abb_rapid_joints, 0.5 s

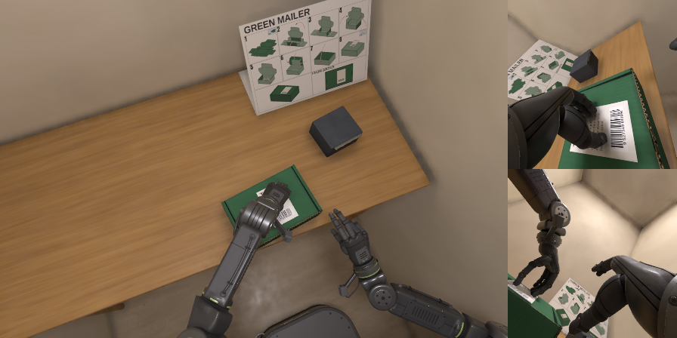R joints -7 34 -35 119 89 41 -73, 480 -145 947, 93 8 -35, 34 4 94, 81, tips 12 -10 103, 20 89 104, 6 90 105, -8 34 55, -18 33 50. L joints 62 13 -69 70 62 -56 -5, 597 -46 892, 1 -1 -100, -58 82 -1, 36, tips 13 -15 105, 18 -64 105, 3 -64 105, -10 -64 102, -23 -66 92. Torso joints 740. Base. Camera 425 103 1788, 31 -13 -94, -40 -92 0
T_ROB_R: MoveAbsJ [-6.6,34.3,-35.4,119.0,89.0,40.6,-73.0], vmax, fine, tool0;
T_ROB_R: g_MoveTo 80.6;
T_ROB_R: Set_thumb [12.5,-10.1,103.1];
T_ROB_R: Set_index [20.2,89.4,104.2];
T_ROB_R: Set_middle [5.7,89.6,104.9];
T_ROB_R: Set_ring [-7.9,33.8,55.1];
T_ROB_R: Set_little [-18.2,32.9,49.7];
T_ROB_L: MoveAbsJ [62.1,13.0,-68.5,70.1,62.2,-55.6,-4.5], vmax, fine, tool0;
T_ROB_L: g_MoveTo 36.5;
T_ROB_L: Set_thumb [12.6,-14.7,104.8];
T_ROB_L: Set_index [17.9,-63.6,105.1];
T_ROB_L: Set_middle [2.8,-64.0,105.0];
T_ROB_L: Set_ring [-10.5,-64.1,102.3];
T_ROB_L: Set_little [-23.2,-65.8,91.8];
Set_torso [739.6];
Set_base [0.0,0.0,0.0];

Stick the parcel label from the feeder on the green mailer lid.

T_ROB_R: MoveAbsJ [-6.6,34.2,-35.4,119.0,88.9,40.7,-73.0], vmax, fine, tool0;
T_ROB_R: Set_thumb [12.5,-10.2,103.0];
T_ROB_R: Set_index [20.1,89.0,103.8];
T_ROB_R: Set_middle [5.6,89.7,104.7];
T_ROB_R: Set_ring [-7.9,33.9,55.1];
T_ROB_R: Set_little [-18.1,33.4,49.1];
T_ROB_L: MoveAbsJ [61.9,14.7,-68.8,75.2,60.8,-57.5,-0.8], vmax, fine, tool0;
T_ROB_L: g_MoveTo 36.8;
T_ROB_L: Set_thumb [12.4,-14.8,103.8];
T_ROB_L: Set_index [17.6,-63.9,104.7];
T_ROB_L: Set_middle [2.9,-63.8,105.3];
T_ROB_L: Set_ring [-10.5,-64.6,102.2];
T_ROB_L: Set_little [-23.0,-66.2,91.8];
Set_base [-0.1,0.0,0.0];
